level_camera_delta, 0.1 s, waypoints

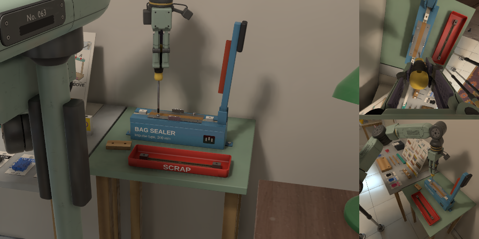R -44 391 1263, 0 100 0, 11 0 -99, 30. Base. Camera 642, 1 41 91, 100 -3 0

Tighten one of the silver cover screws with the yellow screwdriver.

R499500502500442500470 B500500500
